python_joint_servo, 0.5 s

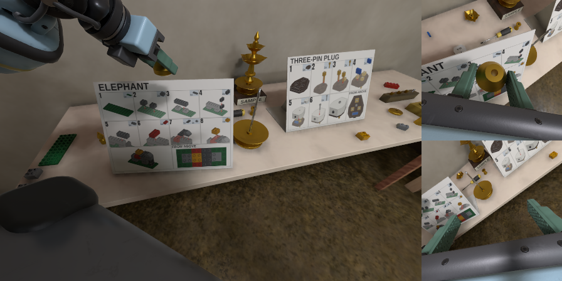R joints 130 59 -43 134 -87 90 66, 412 -196 424, 69 39 -60, 31 -92 -24, 110. L joints 130 68 -64 126 -101 90 52, 499 303 339, 68 -6 -73, -8 -100 0, 47. Torso joints 362. Base. Head 26 46. Camera 202 36 485, 63 30 -72, 43 -90 0
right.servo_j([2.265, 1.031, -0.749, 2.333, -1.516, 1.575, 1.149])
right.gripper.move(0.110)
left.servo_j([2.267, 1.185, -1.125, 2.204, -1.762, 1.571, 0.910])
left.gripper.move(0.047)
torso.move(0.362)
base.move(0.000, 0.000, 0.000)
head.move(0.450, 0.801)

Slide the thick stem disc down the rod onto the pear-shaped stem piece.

right.servo_j([2.262, 1.032, -0.750, 2.331, -1.517, 1.573, 1.146])
left.servo_j([2.268, 1.182, -1.125, 2.201, -1.763, 1.572, 0.910])
left.gripper.move(0.037)
base.move(0.028, -0.048, 0.072)
